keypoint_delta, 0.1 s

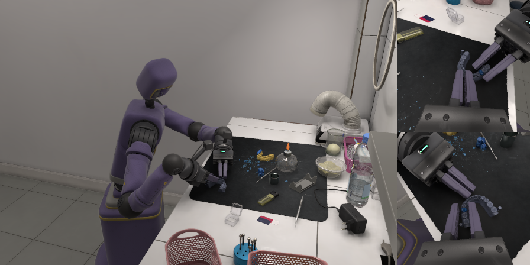R 31 614 970, 66 57 48, 59 0 -81, 16. L 67 617 988, -7 40 -91, -100 0 7, 4. Camera 643, -1 42 91, 100 2 0

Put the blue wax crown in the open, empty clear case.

R500500500503500496497500504 L500500500504502500495502500
